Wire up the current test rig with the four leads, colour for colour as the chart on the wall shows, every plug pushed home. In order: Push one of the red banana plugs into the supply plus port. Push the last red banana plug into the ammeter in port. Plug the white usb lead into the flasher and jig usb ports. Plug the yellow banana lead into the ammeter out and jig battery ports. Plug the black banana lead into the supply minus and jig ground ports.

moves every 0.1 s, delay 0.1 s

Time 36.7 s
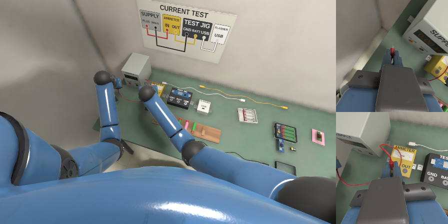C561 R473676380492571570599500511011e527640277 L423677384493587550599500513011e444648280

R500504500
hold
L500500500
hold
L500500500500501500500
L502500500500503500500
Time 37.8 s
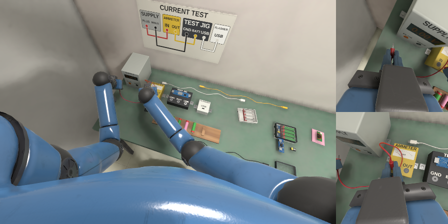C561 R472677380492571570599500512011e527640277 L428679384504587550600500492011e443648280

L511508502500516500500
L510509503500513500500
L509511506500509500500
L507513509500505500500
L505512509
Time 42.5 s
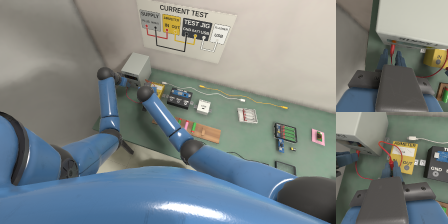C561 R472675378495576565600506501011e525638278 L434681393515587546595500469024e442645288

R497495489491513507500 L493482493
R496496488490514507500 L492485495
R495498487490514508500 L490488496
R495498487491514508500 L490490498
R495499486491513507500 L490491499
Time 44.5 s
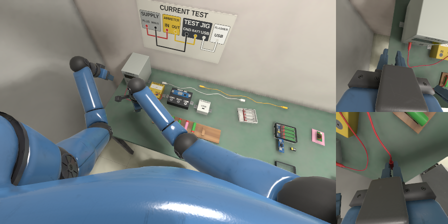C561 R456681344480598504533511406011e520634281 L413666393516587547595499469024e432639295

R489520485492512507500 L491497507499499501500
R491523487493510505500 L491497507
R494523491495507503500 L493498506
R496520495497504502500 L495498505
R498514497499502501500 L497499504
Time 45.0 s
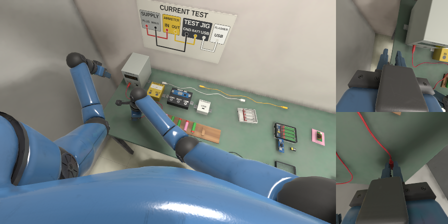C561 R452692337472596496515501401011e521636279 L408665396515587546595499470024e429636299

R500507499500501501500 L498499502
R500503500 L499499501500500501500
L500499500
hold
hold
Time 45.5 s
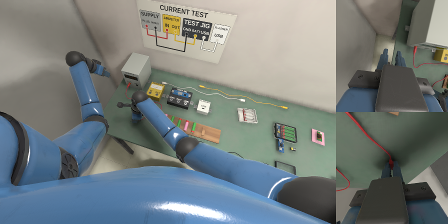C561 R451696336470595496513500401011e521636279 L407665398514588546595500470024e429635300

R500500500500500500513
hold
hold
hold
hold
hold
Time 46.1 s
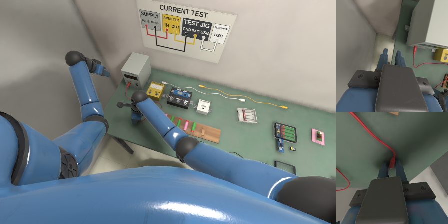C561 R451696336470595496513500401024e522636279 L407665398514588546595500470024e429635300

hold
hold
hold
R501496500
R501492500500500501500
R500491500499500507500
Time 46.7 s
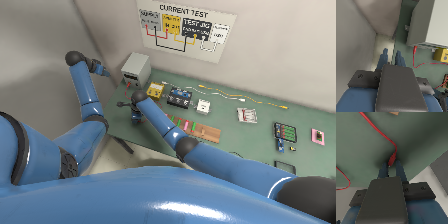C561 R451694336469595496513500401024e522636279 L407665398514588546595500470024e429635300

R500492500499500512500
R500494501498500516500
R500495502498500518500
R500495502498500518500
R501495501498500517500
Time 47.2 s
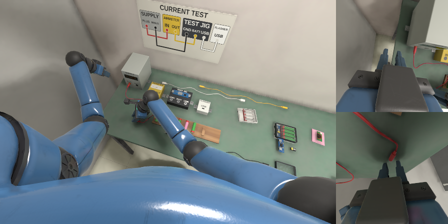C561 R451691337443582492513500401024e531641276 L407665398514588546595500470024e429635300

R501495501498500515500
R500496501499500511500
R500498500499500506500
hold
hold
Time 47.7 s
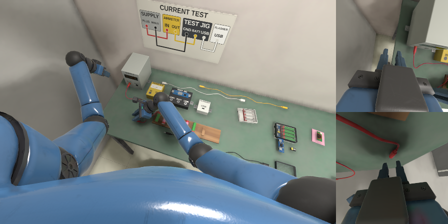C561 R451690338430571491513500401024e535643275 L407665398514588546595500470024e429635300

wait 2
R501499499500503500500
R502499499500507500500
R503498499500511500500
R504498500500515500500
R505498500500516500500
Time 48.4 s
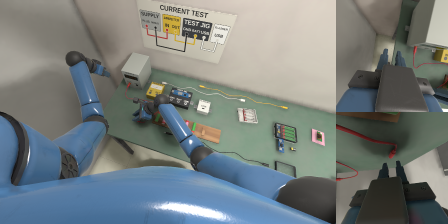C561 R452689337429571500500500400024e538646269 L407665398514588546595500470024e429635300

R505497499500516500500
R505497499501516500500
R506498500500516500500
R505498500500513500500
R503498499500508500500
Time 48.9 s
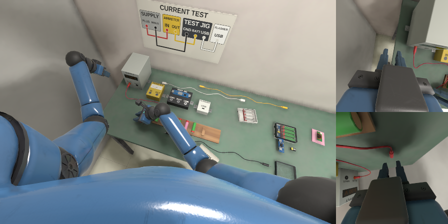C561 R456688337433571521470500405024e542650260 L407665398514588546595500470024e429635300

R501499500500504500500
hold
hold
hold
R500503498500500500496
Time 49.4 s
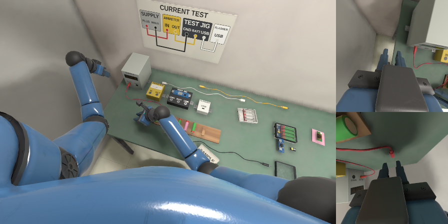C561 R456688337434571525465500406024e543650259 L407665398514588546595500470024e429635300

R500507498
R499512497
R499514497
R500513498
R500509500
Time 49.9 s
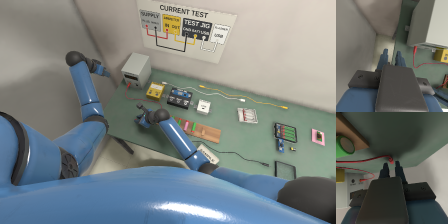C561 R456694336434571525465500406020e543651258 L407665398514588546595500470024e429635300

R500506500
R500503500
hold
hold
R500501500500500500480
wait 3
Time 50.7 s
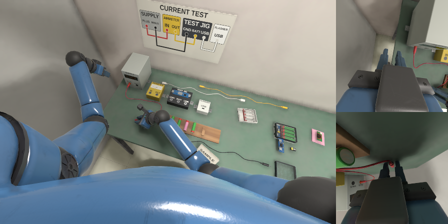C561 R456695336434570525464500407020e543651258 L407665398514588546595500470024e429635300

hold
hold
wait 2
R500498500
R500494500500499499500
R500487502502498498500
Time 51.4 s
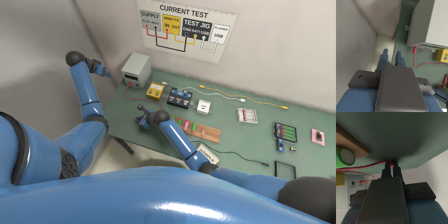C561 R456695336434571525465500406011e543651258 L407665398514588546595500470024e429635300

R501482504503496496500
R502481505505493493500
R503482507507491491500
R504484509508489490500
R504486510508488489500
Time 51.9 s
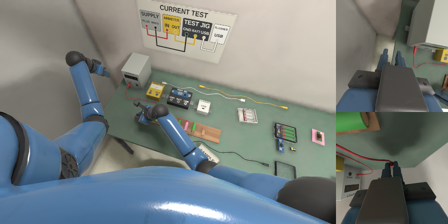C561 R457685339440576524477513403011e540649262 L407665398514588546595500470024e429635300

R504487510509488489500
R505488510509488489500
R505489510508488489500
R505490510508488489500
R505490511509488489500
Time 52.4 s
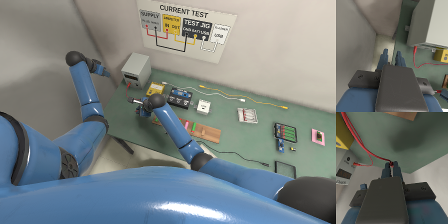C561 R459679345451583525505531405011e535646268 L407665398514588546595500470024e429635300

R504490511509488489500
R504490511509488489500
R505490511509488488500
R505491511509489488500
R505491511509489489500
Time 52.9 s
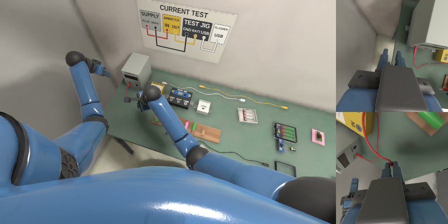C561 R462674351463588530534543416011e530642273 L407665398514588546595500470024e429635300

R505491511508488489500
R505490512508488489500
R505491512509488489500
R505493512509488489500
R505493513509488489500
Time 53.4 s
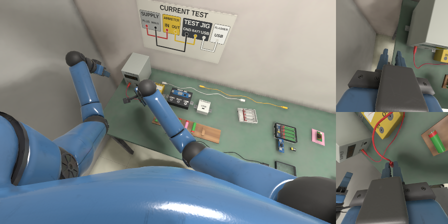C561 R465669358474589538561545435011e527640276 L407665398514588546595500470024e429635300

R505493513509488489500
R505494512509489489500
R505495512508489489500
R506496513508488488500
R506498513509488488500
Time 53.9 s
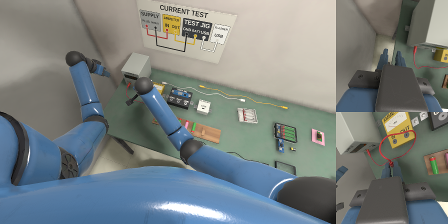C561 R467666365484586548583538459011e525638278 L407665398514588546595500470024e429635300

R505500513509488489500
R505501512509488489500
R505502512508489489500
R505504512508489488500
R505505513509488488500
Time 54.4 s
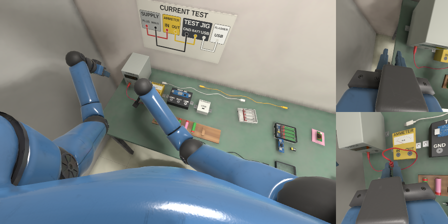C561 R470666372489581558595525483011e525638278 L407665398514588546595500470024e429635300

R505508512509488489500
R504511511508489490500
R504513510507490491500
R503514507505493493500
R502514505504495495500
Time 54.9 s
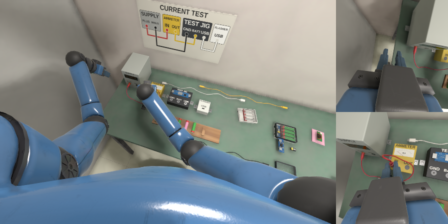C561 R472671379492573568600505507011e527639277 L407665398514588546595500470024e429635300

R500511502
R500507500
R500503500500500500500
hold
hold
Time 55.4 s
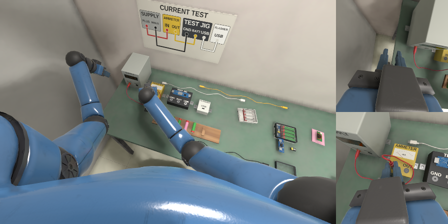C561 R473677380492571570599500511011e527640277 L407665398514588546595500470024e429635300

hold
R500502499
R500504499
R500504499500500499500
R500504500
R500505500
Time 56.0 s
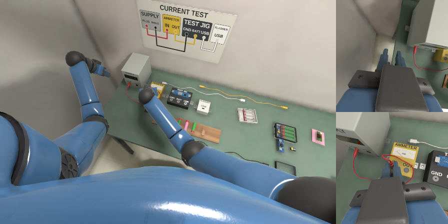C561 R473679380492571570599499511011e527640276 L407665398514588546595500470024e429635300

R501505500
R501507499
R501509499499500500500
R502512498497500500500
R502513498496500499500
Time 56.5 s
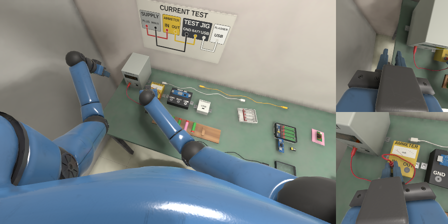C561 R473681380492571570599500512011e527640277 L407665398514588546595500470024e429635300

R503517497496501498500
R504521496495501498500
R504518497
R504516497
R503511498497500499500
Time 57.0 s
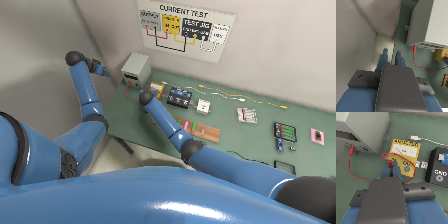C561 R473683381492571570599500511011e527639278 L407664398514588546595500470024e429635301

R502506499499500500500
R501501500500500500500
R500498500
R500497500500499500500
hold
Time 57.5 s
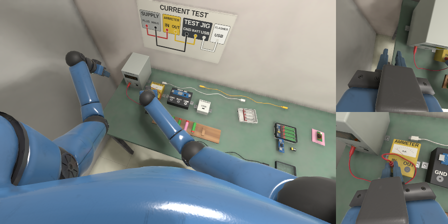C562 R473683380492571570599500512011e527640276 L407665397514588546595500470024e429635300

R500497500501500500500
hold
R500499499500500500500
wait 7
R500499499500500500513
hold
hold
hold
hold
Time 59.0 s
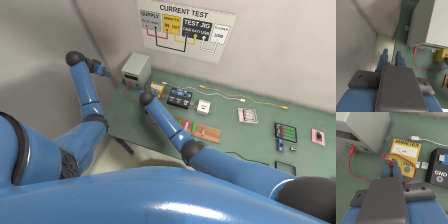C561 R473683380492571569599500512014e527640276 L407665398514588546595500470024e429635300

hold
L500500500500500500505
R500499499 L501500499
R500495498501500500500 L503499498500501501500
R501491494 L506498496500502503500
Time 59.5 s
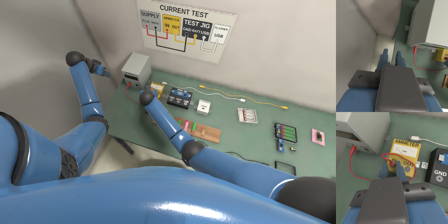C561 R473682379492571570599500512024e528640276 L408665397514588546595501469025e429636299

R502488490 L510496494500504505500
R505484487499499499500 L516496491499506507500
R509481485498498497505 L521495488499507508500
R515481486496497495500 L524493486499508510500
R521483487495496493500 L527493485498510511500
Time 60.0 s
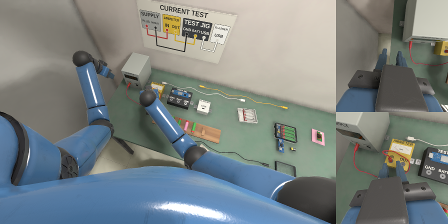C561 R477673372493573567599496515024e531643271 L417662392507590543590513459029e436640296

R527486490494495492500 L529494485498511512500
R533491493492494490500 L529494486498511512500
R538496495491493489500 L528495487498510512500
R539499497491492489500 L526495488498510512500
R536500498491493489500 L522497490498510510500
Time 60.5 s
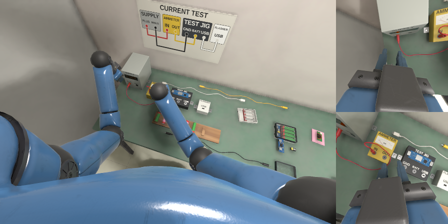C561 R495669369499583556594481530029e536645272 L433659385494592540574531441029e445643292

R532501499493495491500 L518498493498508508500
R523501500495496493500 L513500495498505506500
R515501499496497495500 L508500497499503504500
R508500500 L504499498500502502500
hold
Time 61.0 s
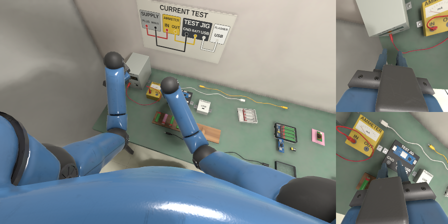C561 R507669368506588548589473538029e539645274 L439658382488591538565537433029e449644290

R500500500
L500500500
hold
B502497500
B508489500
B516478500
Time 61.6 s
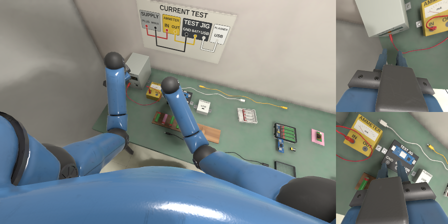C561 R508669369506587548588473538029e540645275 L440658382488591539565537433029e451644291

L504500502 B523469500
L506501503499500501500 B528463500
B529462500
B527464500
B522470501
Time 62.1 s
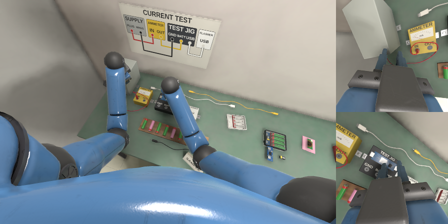C562 R506670368505588548589474538029e537645273 L439659382487592538564537433029e448644289

B516479501
B508489500
hold
hold
hold
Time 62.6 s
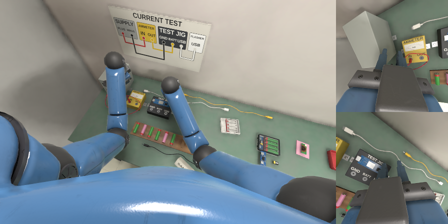C561 R507669368506588548589473538029e539645274 L440659382488592538565537433029e449644290

hold
hold
hold
hold
hold
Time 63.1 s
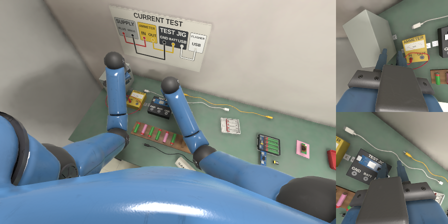C562 R507669368506588548589473538029e538645273 L439659382488592538565537433029e449644290

hold
R505500499499499499500 L501501500499501501500
R512501500497498497500 L504502502498503503500
R522503500495496494500 L508504504497505506500
R532504500493494492500 L510507506495506508500
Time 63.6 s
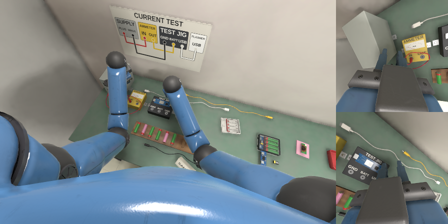C561 R511670369508589546587471541029e540645274 L441659383486592537561537430029e450644291

R540505500491493490500 L512509507494508509500
R544505500490492488500 L513510507493510511500
R546505499490491487500 L513511506492510512500
R547505499490491487500 L513511506493510511500
R548504499489492487500 L513512505493510511500
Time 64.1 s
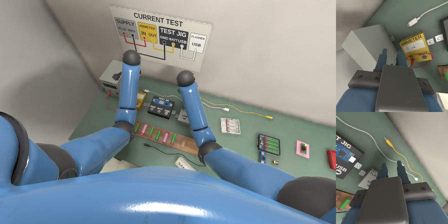C561 R534673369521592532572463559029e544644278 L447665387473592527541537416029e455641296

R547504498489492487500 L513512504493510511500
R546504498489492488500 L512512504492510511500
R545503498489492488500 L512513503492510512500
R544503497489492488500 L512513502493510512500
R543504495488492488500 L511514502493510511500
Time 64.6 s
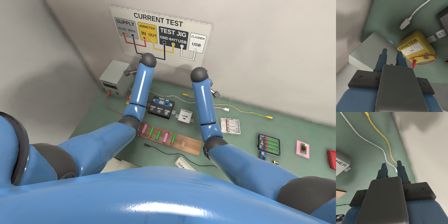C561 R562675368541590516550463579029e551642282 L455673389456587520513528405029e463637301

R541504493487493489500 L511513502493510511500
R538505492487493489500 L510513501493510511500
R534508491486494490500 L510513501493509510500
R530511489485495491500 L510513501493509510500
R525513487485495491500 L508513501493509510500
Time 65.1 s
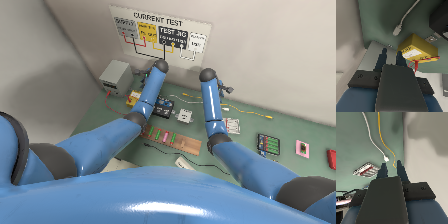C561 R583679364557582499533479592029e555641285 L461681390442579517490514402029e469633304

R521515486485496491500 L507512500494509510500
R517514487486497493500 L506511500494508509500
R513511489488498495500 L505509499495507507500
R508508492491498496500 L503507499497505505500
R504505495495499497500 L501504499498503503500
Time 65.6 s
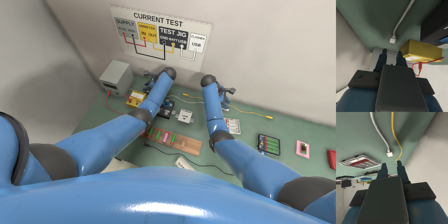C561 R592687357568572483526498597029e556640287 L464687390433572518475501403029e474630306

R501502498498500499500 L500501500
R500500499
hold
hold
R501504500500500500495 L501503501500500500495
R501508501 L501507501
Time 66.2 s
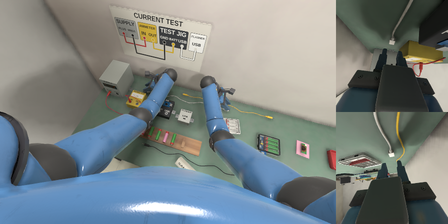C561 R592687357568571482525500597029e556639288 L464687390432571518474500403029e474629307

R501511502 L501511502
R501513502 L501514502500499500500
R501513500 L501513502
R501510500 L501511501500500500500
R500506500 L500506500
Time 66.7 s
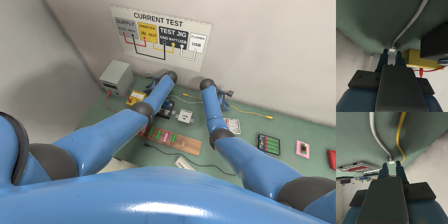C561 R593693357568571482525500597024e556638289 L464694391432571518475500403024e476624311

R500503500 L500503499
hold
hold
R500500499500500500476 L500500500500500500476
hold
hold
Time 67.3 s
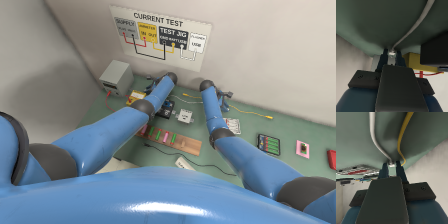C561 R593695357568571482525500597024e556638290 L464695391432571518475500403024e477623312

R500500500
hold
hold
hold
hold
R500497500 L500497500
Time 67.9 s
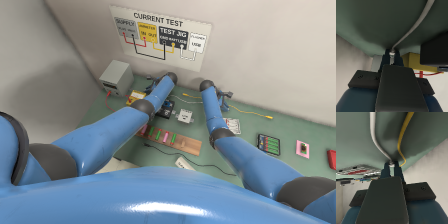C561 R593695358568571482525500597014e556638290 L464695391432571518475500403015e477623313

R500493500 L500493500500500499500
R499488499503501501500 L502487500501499498500
R499484498506503502500 L504482499503497496500
R499483497508505504500 L506479497505494493500
R498484497511507505500 L508478496506493491500
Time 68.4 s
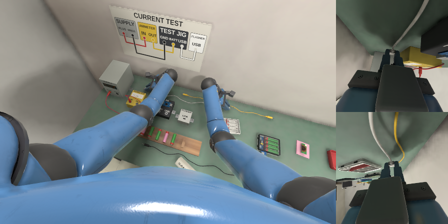C561 R593689357565575485530493595014e557641286 L466688391436575518480506402015e474629307

R497486498513508506500 L510480496506492489500
R497488498514508506500 L512483495507491488500
R497489498515508506500 L512485494507490488500
R496490498515509506500 L513486494507491488500
R495490498514509507500 L514486493507491488500
